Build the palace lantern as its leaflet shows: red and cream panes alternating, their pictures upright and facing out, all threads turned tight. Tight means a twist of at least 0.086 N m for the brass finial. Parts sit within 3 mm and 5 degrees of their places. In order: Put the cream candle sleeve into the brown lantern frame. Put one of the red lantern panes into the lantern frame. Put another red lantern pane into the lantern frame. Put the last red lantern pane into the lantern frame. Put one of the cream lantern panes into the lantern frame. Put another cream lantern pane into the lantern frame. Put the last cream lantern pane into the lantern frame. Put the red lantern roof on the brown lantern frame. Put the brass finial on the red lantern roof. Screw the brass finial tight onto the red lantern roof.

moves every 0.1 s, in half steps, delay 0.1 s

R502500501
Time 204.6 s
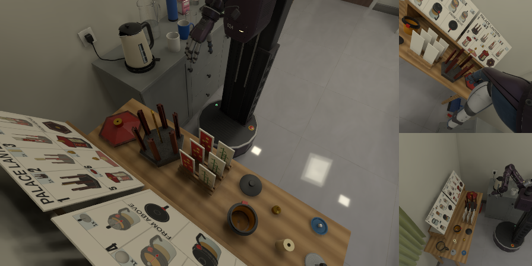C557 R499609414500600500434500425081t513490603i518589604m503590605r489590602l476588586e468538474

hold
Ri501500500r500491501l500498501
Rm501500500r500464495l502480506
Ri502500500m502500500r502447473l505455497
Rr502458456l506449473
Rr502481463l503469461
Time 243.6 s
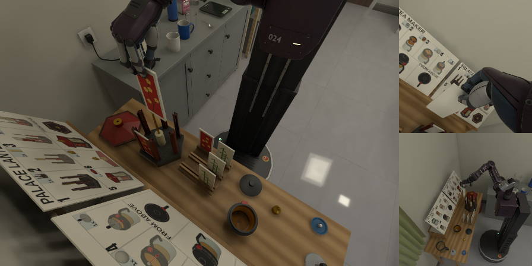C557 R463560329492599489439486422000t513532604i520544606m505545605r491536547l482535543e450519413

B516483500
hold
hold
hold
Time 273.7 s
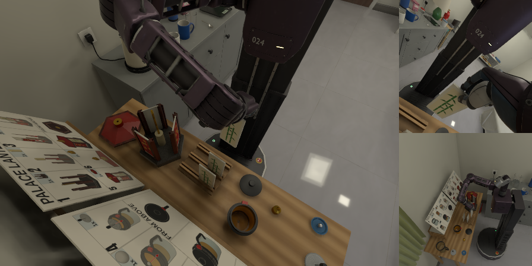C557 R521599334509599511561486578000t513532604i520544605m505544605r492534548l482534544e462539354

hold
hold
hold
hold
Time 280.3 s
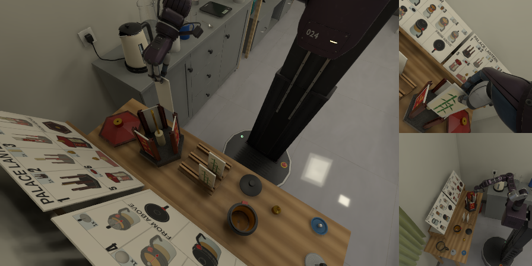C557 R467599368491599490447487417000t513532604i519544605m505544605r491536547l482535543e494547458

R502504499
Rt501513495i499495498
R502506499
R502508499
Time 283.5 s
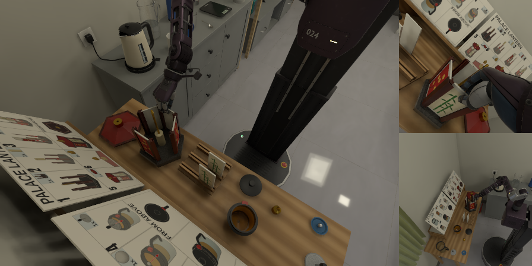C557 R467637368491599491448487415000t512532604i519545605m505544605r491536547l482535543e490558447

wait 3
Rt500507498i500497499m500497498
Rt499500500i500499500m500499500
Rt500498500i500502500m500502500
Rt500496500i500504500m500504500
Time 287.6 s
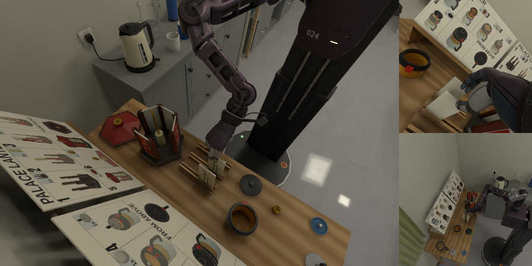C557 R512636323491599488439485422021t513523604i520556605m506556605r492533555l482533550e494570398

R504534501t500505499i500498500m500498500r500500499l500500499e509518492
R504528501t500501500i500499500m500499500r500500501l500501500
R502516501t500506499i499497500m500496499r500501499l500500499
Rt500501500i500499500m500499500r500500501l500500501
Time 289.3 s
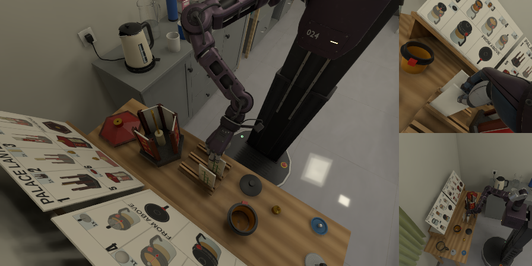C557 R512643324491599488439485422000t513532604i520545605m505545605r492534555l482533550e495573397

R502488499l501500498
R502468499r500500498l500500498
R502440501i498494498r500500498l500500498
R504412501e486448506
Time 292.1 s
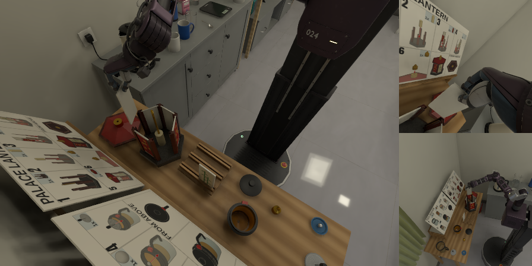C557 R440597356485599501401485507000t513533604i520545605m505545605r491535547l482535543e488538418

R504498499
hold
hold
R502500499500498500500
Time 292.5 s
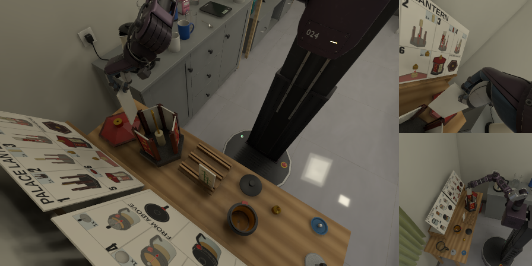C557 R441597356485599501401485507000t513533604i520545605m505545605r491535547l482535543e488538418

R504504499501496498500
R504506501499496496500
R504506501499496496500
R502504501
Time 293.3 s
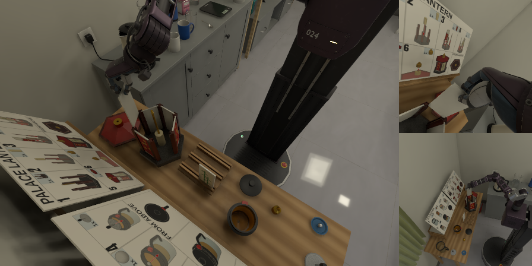C557 R441600356488599500401488504000t513533604i520545605m505545605r491535547l482535543e488540418

R504510501
R504508501
hold
R502500499m499494498r500501499
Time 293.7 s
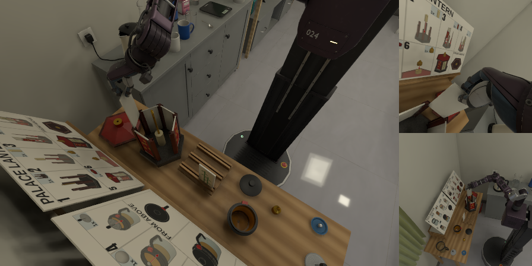C557 R441602356488599500401488504000t513533604i520545605m505545605r491535547l482535543e487540418

hold
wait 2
R504498501
hold
R505498504
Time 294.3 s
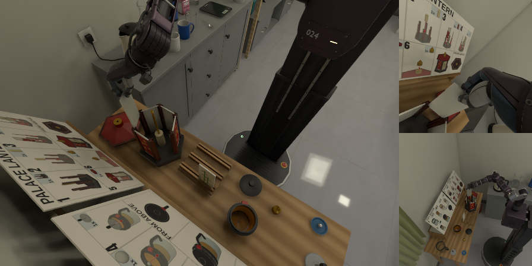C557 R441602356488599500401488504000t513533604i520545605m505545606r491536547l482535542e487541418

hold
hold
hold
R502512499
R501528496502500501500
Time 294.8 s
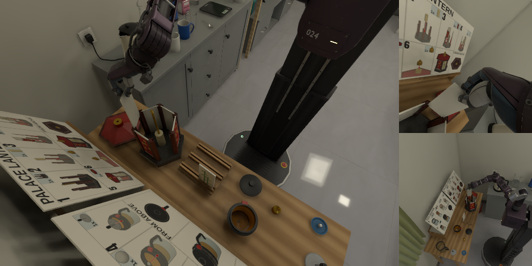C557 R441602356488599500401488504000t513533604i520545605m505545606r491536547l482535542e487541418

R501550496e499520481
R502566499e499528483
R504578501e499538483
R504582501e500542479
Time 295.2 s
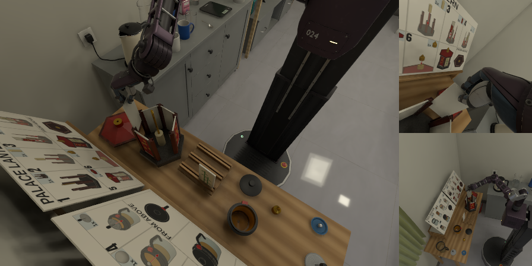C557 R441613356488599501401488504000t513533604i520545605m505545606r491536547l482535542e487546414

R504582501500500500500
R504580501e503556489
R504566501
R502552501
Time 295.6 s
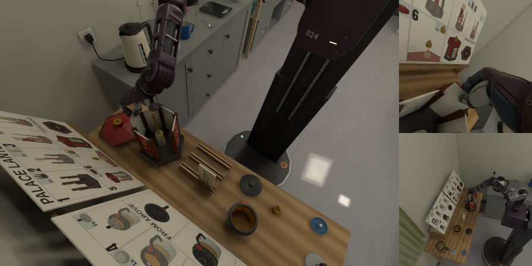C557 R441630356488599501401488504000t513533604i520545605m505545606r491536547l482535542e488556411

R502534501
R504524499
R504512501
hold
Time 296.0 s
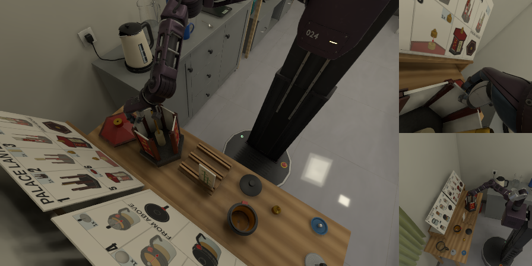C557 R441637356488599501401488504000t513533604i520545605m505545606r491536547l482535542e488560409

Rt500513495i498493497m500493496
hold
hold
Rt500507498i500497499m500497499
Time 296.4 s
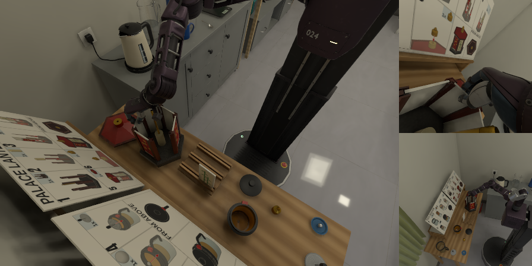C557 R441637356488599501401488504000t512533604i519545605m505544605r491536547l482535542e488560409

Rt501500500i501500500m500500501
Rt500498500i500502500m500502500
Rt500496500i500504500m500504500
Rt500490500i501511500m500513499r500500501l500500501
Rt500487500i500513500m500514499r500498505l501498504
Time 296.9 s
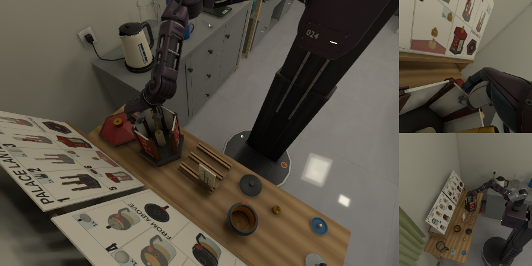C557 R441637356488599501401488504007t512529604i519549605m505548606r491536547l482535543e488560409

Rt500491500r500499504l500499503
Ri500504500m500504500r500498504l501499505
Rr500499504
Rr500499504l501499503
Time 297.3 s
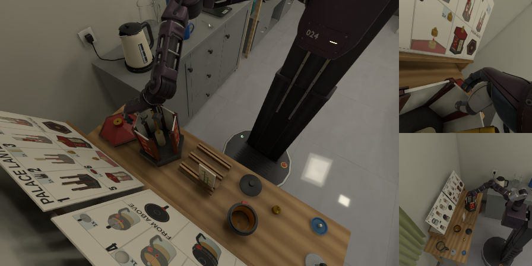C557 R441637356488599501401488504029t512519604i520560605m505560605r491534552l482533547e488560409

Rr500500502
Rr500500501l500500501
R502486499
R502468499r500500501
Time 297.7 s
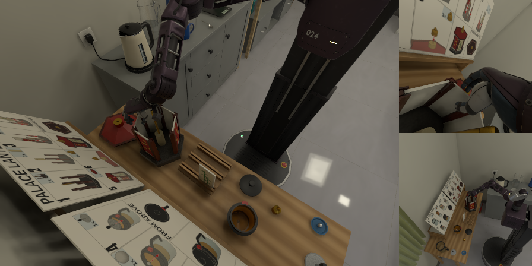C557 R441637356488599501401488504029t512519604i520560605m505560605r492533555l482533550e488560410

R502442501
R504416501
R506398500500498500500
R512390495e497442524
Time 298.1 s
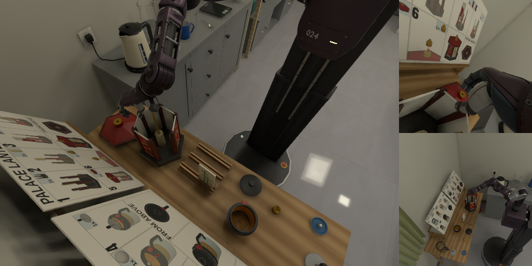C557 R441622356488599501401488503029t512519604i520560605m505560605r492533555l482533550e487552415

R529406481500490500500e500446515
R555434462502478501500e502458507
R580472449502466501500e502482494
R591502441500462500500e502496486
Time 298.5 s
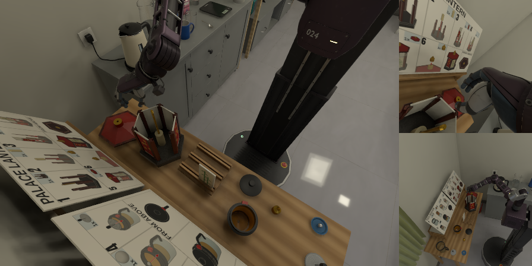C557 R450608350487599500401487490029t512519604i520560605m505560605r492533555l482533550e487544416

R591522440500462500500e502506478
R589532439500462500500e503512468
R591536440499462502500e505518464
R591538441498462501500e506516464
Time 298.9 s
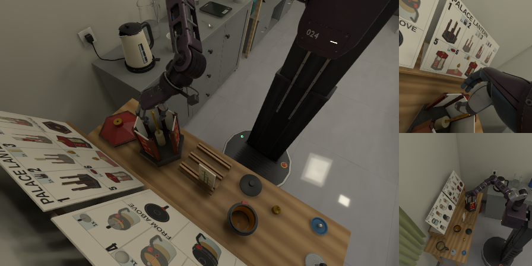C557 R467614338487599496407487465029t512519604i520560605m505560605r492533555l482533550e488546410

R591536441498462499500
R589536441500462500500
R591536441500462500500
R588538443498462499500e515522448
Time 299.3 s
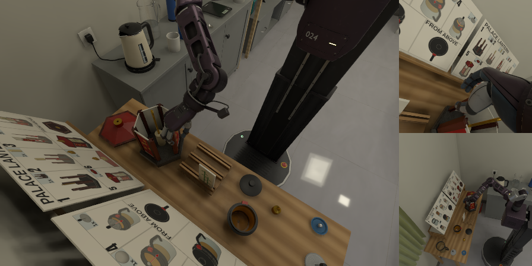C557 R485621326488599493420486442029t512519604i520560605m505560605r492533555l482533550e490551401

R583538445498464499500
R575536451498468501500
R564536461498474501500
R549534469500480500500
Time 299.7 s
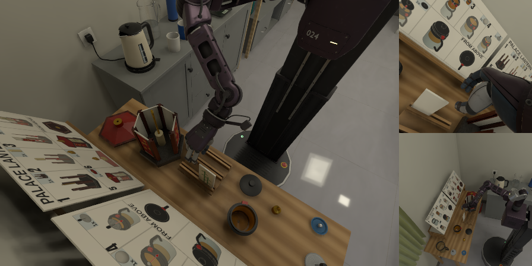C557 R500629316490599489435485426029t512519604i520560605m505560605r492533555l482533550e494556392

R533528479500486500500
R518516489
R507506498
hold
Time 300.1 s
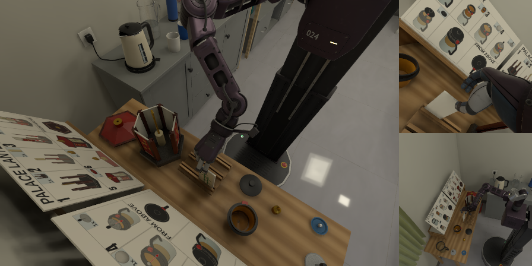C557 R504633313491599489439485422029t512519604i520560605m505560605r492533555l482533550e495559389

hold
hold
R502512499t500505500i500496500m500495500
R502526499e507516492
R502534499t500505500i500496500m500495500e506518493
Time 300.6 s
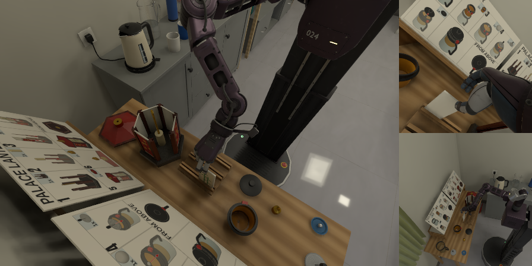C557 R504635313491599489439485422025t513521604i520558605m505558605r492533555l482533550e496561388

R501534498i500499500m500499500e506520495
R502534501t501507499i500497500m500497499r500501499l500500499e508526494
R502528501t500502500i500499500m500498500r500501500l500499500e504518499
R504516501t500506498i500496499m500496499r500500499l500500499
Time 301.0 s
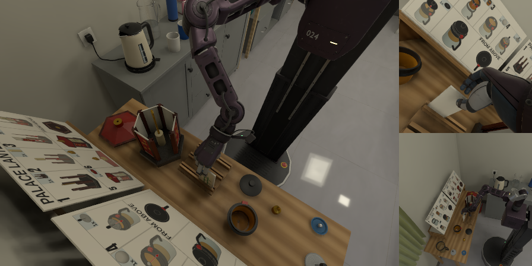C557 R503642313491599489439485422015t513527604i520554605m505554605r492534555l482533549e497565387

Rt499498500i500499500m500501500r500500501l500500501
Rm500501500
Rt500496501i500501501
hold
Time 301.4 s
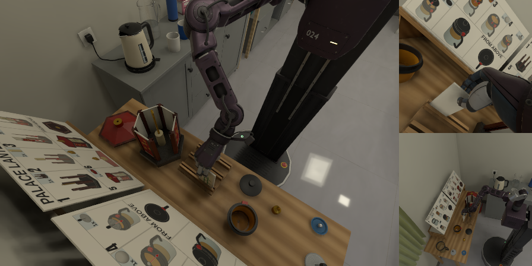C557 R503643313491599489439485422015t512526604i520553605m505553605r492534556l482533550e497565387

hold
hold
R501498498
hold
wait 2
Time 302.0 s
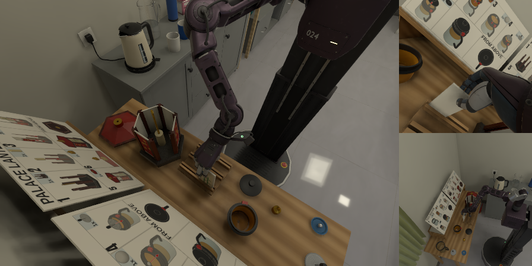C557 R503643312491599489439485422016t513525604i520553606m505553605r492534556l482533550e497565387

Rt500505500i500494499m500496500
hold
Rt500505500i500495500m500496500
Rt500504500i500496500m500496500
Rt500504500i500496500m500496500
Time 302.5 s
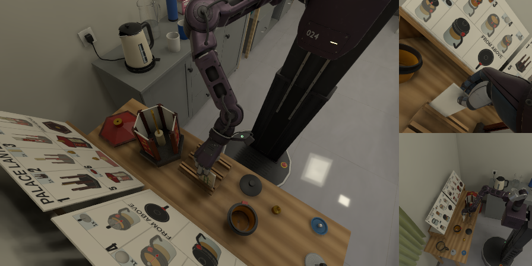C557 R503643312491599489439485422005t513531604i520547605m505549605r492534556l482533550e497565387

Rt500504500i500495500m500496500
Rt500499500i499500500m500496500
Rt500502499i499498499m501500500
Rt501508497i499496498m500498498r500500499l501500499
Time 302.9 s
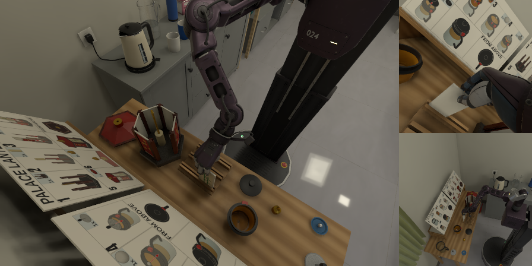C557 R503643312491599489439485422003t513530605i520545605m505545605r492534556l482533550e497565387

Rt501514495i499494498m500497497r500500497l501500498
Rt501516494i498493497m499494497
Rt501514495l501500498
R504488499r500500498l501500498
R504470501r500500498
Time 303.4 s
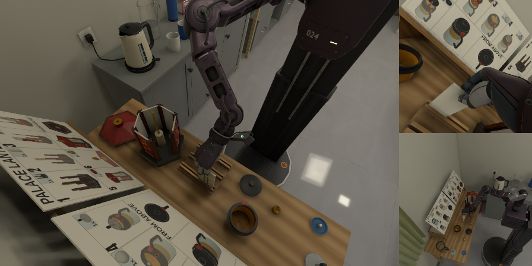C557 R503643312491599489439485422000t512533604i519545605m505546605r492534553l483533548e497565387

R491444508500492500500r500500498l500500498
R473424519500478500500e469436547
R457412533500462500500r500500498l500500498e462418570
R446410542500452500500e465420588
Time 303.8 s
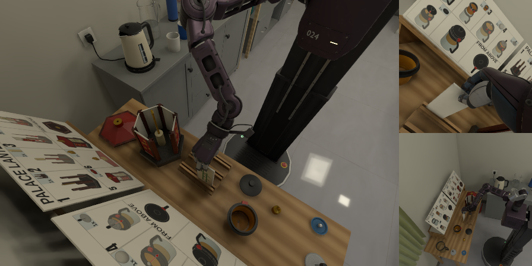C557 R500632315492599488447485416000t512533604i519545605m505545605r492534551l483533546e492554395

R441414545501450498500e473432592
R441414545502448499500r500501498l500501499e484428581
R452426536501454498500e500416548
R466446523498468499500
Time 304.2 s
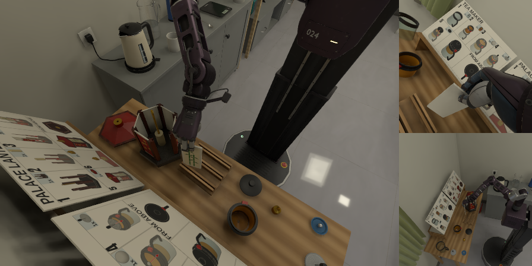C557 R488615324497599487478486403000t512533604i519545605m505545605r492534549l482534544e489539410

R477464514500480500500e513438498
R484474512502486501500e508464500
R485476508499488502500r500501499l500501499e499494518
R486476511498488501500
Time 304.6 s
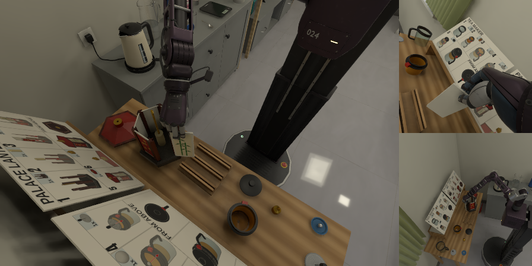C557 R483608326499599486492486401000t512533604i519545605m505545605r492535548l482534544e490531411

R488476513500486500500
R485474514501486498500
R473460521502474501500
R455438532502460501500
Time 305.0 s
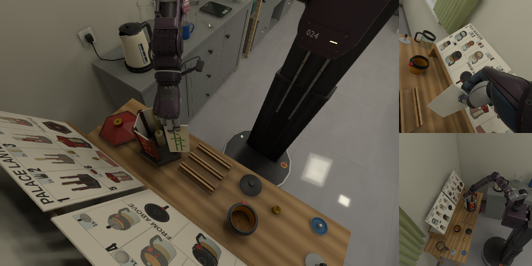C557 R480603329501599485501485401000t512533604i519545605m505545605r492535547l482535543e487540420

R439432544500448500500
R436444548498444499500
R451482540498452499500
R472524523500468500500
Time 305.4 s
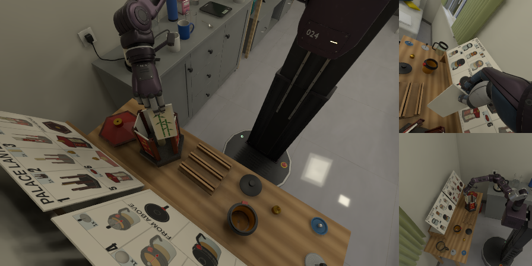C557 R467592337505599486534485407000t512533604i519545605m505545605r492535547l482535543e487547421

R489538509
R498526501
R502508501
hold
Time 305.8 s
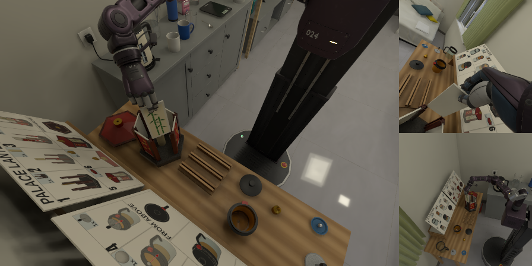C557 R465597339507599487543485411000t512533604i519545605m505545605r492535547l482535543e487550418

hold
R504498501500498500500
hold
hold
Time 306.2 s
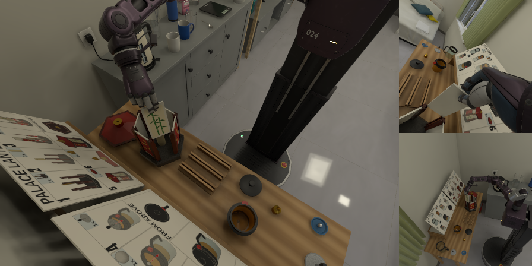C557 R465597339507599487544485411000t512533604i519545605m505545605r492535547l482535543e487551418

R502502499501502502500
R503504497501504502500e502494501
R503506497501504502500e501490498
R505504497501504502500e499496502
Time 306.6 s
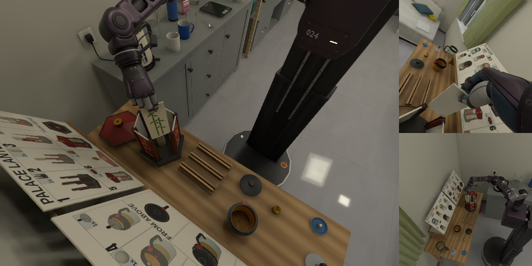C557 R465598339506599488543486411000t512533604i519545605m505545605r492535547l482535543e487550418

R504504499e499502502
hold
R502504501
R502508501
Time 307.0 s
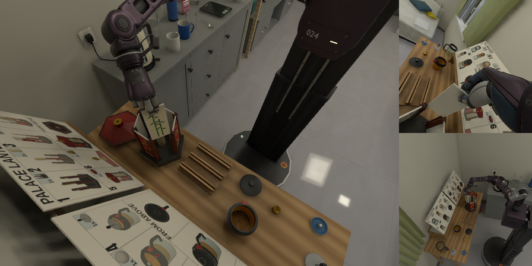C557 R465599339505599488541487410000t512533604i519545605m505545605r492535547l482535543e487550418

R504512501
R504510499
R504508501
Rt501513496i500494498m500493497r499501499
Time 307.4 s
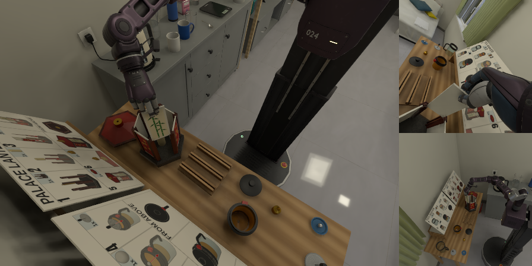C557 R465602339505599488541487410000t512533604i519545605m505545605r492535547l482535543e487551418

hold
hold
hold
R502514499500502500500
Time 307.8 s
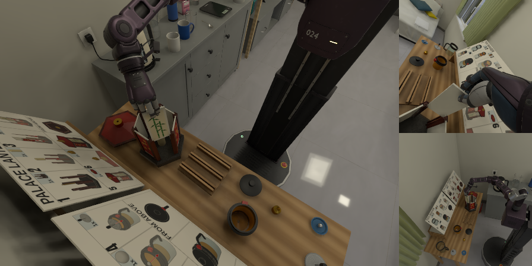C557 R465602339505599488541487410000t513533605i521545605m506545605r491536547l482535543e487551418

R502530499500504500500
R502552501
R502566501500502500500
R504578501
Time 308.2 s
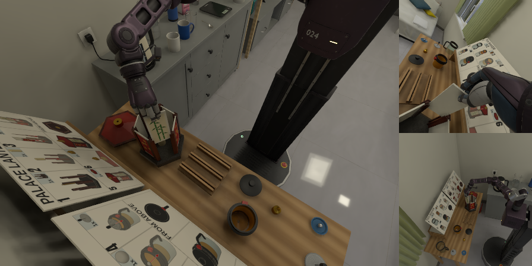C557 R464610339505599488540487409000t513533605i521545605m506545605r491536547l482535543e487556417

R504582499e506538481
R504584501e508542479
R502580501e511550478
R504568501e511552483
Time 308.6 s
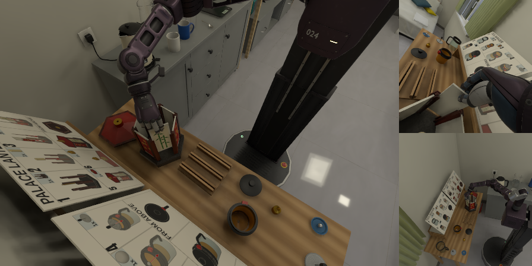C557 R464626339505599488540487409000t513533605i521545605m506545605r491536547l482535543e488565413

R502550501e511540484
R502534501
R504524501
R504512499
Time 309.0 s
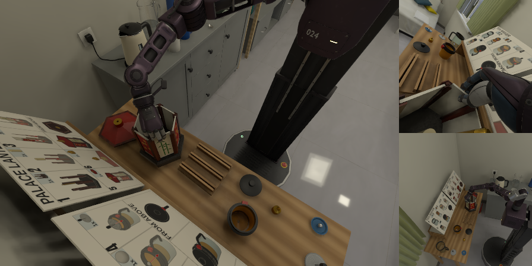C557 R464636339505599488540487409000t513533605i521545605m506545605r491536547l482535543e490571411

hold
hold
hold
R502500501t501507498i499497499m499496498
Rt500499500i500499500m500499500
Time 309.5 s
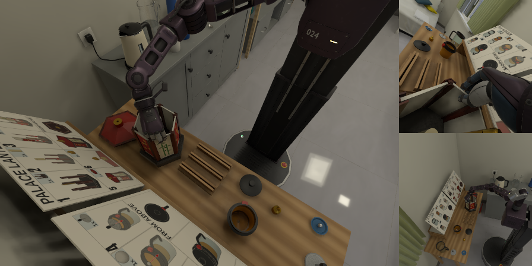C557 R464637339505599488540487409000t513533605i521545605m506546605r491536547l482535543e491572410

Rt500498500i500502500m500502500
Rt500496500i500504500m500504500
Rt500491500i500512500m500511500r500500501l500500501
Rt500479499i501521500m500521500r501497503l501498502
